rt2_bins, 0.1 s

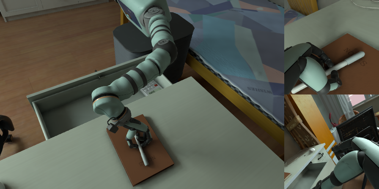R 474 -63 950, -1 97 -25, 100 3 6, 81, tips 13 -10 103, 18 89 104, 3 90 105. L 554 691 763, 20 46 -86, 96 -26 8, 2, tips 15 -28 90, 16 -48 90, 5 -37 55. Camera 751 922 1377, -41 -52 -75, -84 54 8

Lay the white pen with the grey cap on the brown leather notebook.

0 128 128 128 128 128 128 0 128 128 128 128 128 128 128 128 128 128 128 128 128 128 128 240 128 128 128 127 127 128 128 128 128
